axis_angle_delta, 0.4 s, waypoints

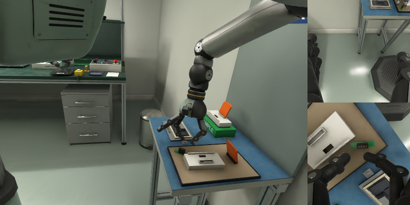R 379 -261 70, -24 -2 -97, -5 100 -1, 21, tips 0 -23 144, 23 101 131, 0 15 143, -23 101 131. L 349 352 263, 46 -69 -55, -83 -56 0, 126, tips 0 76 145, 23 -74 147, 0 -74 147, -23 -74 147. Base. Camera -137 -392 425, 81 43 -40, 50 -87 7

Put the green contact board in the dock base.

right position: -0.6 0.8 0.0; rotation: -0.01 1.00 0.04 10.6; gripper: 3.5; thumb: 0.0 -0.4 0.1; index: 0.0 0.2 -0.1; middle: 0.0 1.0 0.3; ring: 0.0 0.2 -0.2
left position: 0.0 0.0 0.0; rotation: 0.00 -0.86 -0.50 0.1
base: 0.0 0.0 0.0
